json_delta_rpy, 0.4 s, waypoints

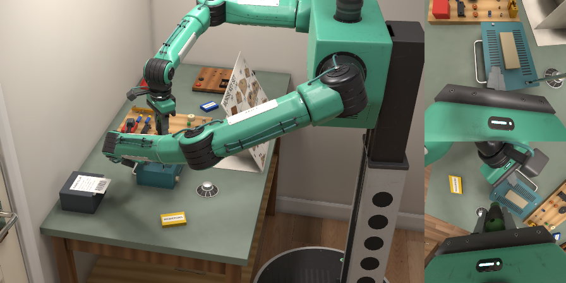R 598 62 229, 1 -1 -100, 60 -80 1, 33. L 672 24 81, -26 -66 -70, -93 37 0, 0. Base. Camera 278 1639 1245, 8 -83 -55, -100 -10 0

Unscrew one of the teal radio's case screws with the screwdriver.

{"right": {"position": {"x": 0.7, "y": 0.3, "z": 1.7}, "rotation": {"roll": 0.2, "pitch": 0.1, "yaw": -52.1}, "grip": 0.21}, "left": {"position": {"x": -0.9, "y": -0.1, "z": -9.2}, "rotation": {"roll": 0.7, "pitch": -0.2, "yaw": 0.0}}, "base": {"forward": 0.0, "left": -0.1, "turn_left": 0.0}}
